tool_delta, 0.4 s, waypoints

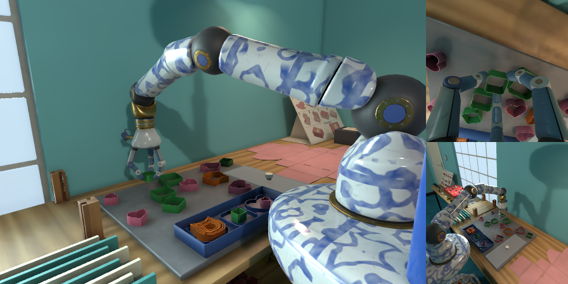R -210 292 825, 0 100 0, 85 0 52, 38, tips 0 -26 146, 24 14 146, -23 13 146. Base. Camera 354, -1 23 97, 100 3 0

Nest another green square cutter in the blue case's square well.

R354550473500500504485t500506498i492495497m508496497
